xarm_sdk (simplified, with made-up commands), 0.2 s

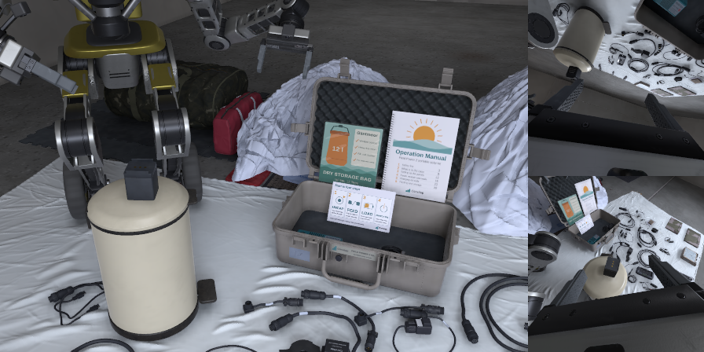R 435 -81 599, 13 82 -56, 94 8 34, 110. L 194 422 519, 65 -38 -66, 42 90 -10, 110. Camera 1439 44 902, -85 22 -47, 26 97 -1
right.set_servo_cartesian([435.4, -81.0, 599.0, 148.9, -48.9, 119.4])
right.set_gripper_position(850)
left.set_servo_cartesian([194.0, 421.6, 518.7, -171.3, 48.2, 161.7])
left.set_gripper_position(850)

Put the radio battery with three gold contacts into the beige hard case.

right.set_servo_cartesian([426.6, -109.8, 610.0, 148.9, -49.0, 119.5])
left.set_servo_cartesian([232.5, 418.6, 516.8, -178.0, 48.1, 153.2])
